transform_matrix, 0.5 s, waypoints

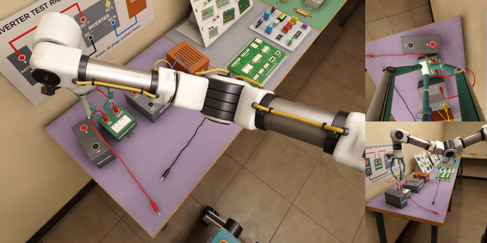R 693 -32 183, 1 0 -100, 71 -70 1, 25, tips 0 -19 200, 16 9 199, -17 9 200. Base. Camera 267 91 819, 28 -37 -88, -76 -65 3
matrix: 0.700 0.714 0.010 0.693 0.714 -0.700 0.001 -0.032 0.008 0.006 -1.000 0.183; gripper: 0.025; thumb: 0.000 -0.019 0.200; index: 0.016 0.009 0.199; middle: -0.017 0.009 0.200
base: 0.000 0.000 0.000

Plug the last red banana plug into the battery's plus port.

matrix: -0.215 0.977 -0.001 0.617 0.977 0.215 0.001 -0.004 0.001 0.000 -1.000 0.182; index: 0.016 0.010 0.199; middle: -0.017 0.009 0.199
